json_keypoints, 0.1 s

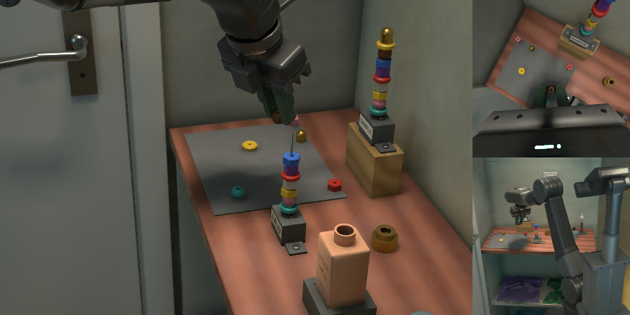R 701 132 986, 38 8 -92, 21 -98 0, 18. Camera 121 -592 1468, 49 70 -51, 82 -57 0
{"arm": {"points": [655.7, 121.7, 1096.5, 697.0, 150.0, 985.8, 704.8, 113.2, 985.7]}}

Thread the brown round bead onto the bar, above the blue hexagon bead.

{"arm": {"points": [634.5, 86.3, 1127.9, 676.7, 111.0, 1016.9, 683.0, 76.9, 1017.1]}}
